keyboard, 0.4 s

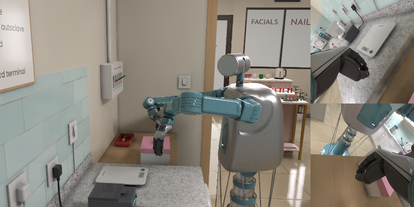R 39 559 1724, 0 100 0, 63 0 -77, 18, tips 15 32 124, 21 64 125, 4 65 125. L 25 516 1324, 0 100 0, 39 0 92, 18, tips 15 -30 124, 22 -61 125, 3 -64 125. Base. Camera 1508, 0 20 98, 100 -1 0

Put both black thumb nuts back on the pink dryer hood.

R> a15 r54 s44 e8 x15 L> a9 r14 w79 q9 x15 thumb 1 -2 0
